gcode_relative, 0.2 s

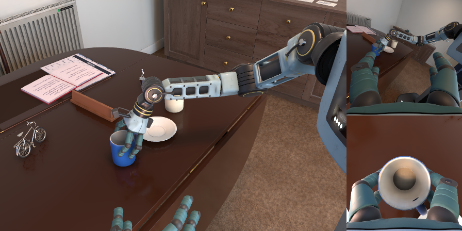R 564 -411 62, 50 11 -86, 22 -98 0, 63, tips 19 -39 130, 19 40 131, -19 42 131, -19 -41 131. L 504 44 296, -31 -95 -7, -89 27 38, 112, tips 19 66 131, 19 -66 131, -19 -66 131, -19 66 131. Camera 530 383 764, -13 -79 -60, -99 16 0

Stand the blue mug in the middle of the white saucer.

T1 G91 G1 X-14.0 Y-14.1 Z22.8 A0.0 B-0.3 C-2.5 S46.5
T2 G91 G1 X0.3 Y-0.1 Z-0.1
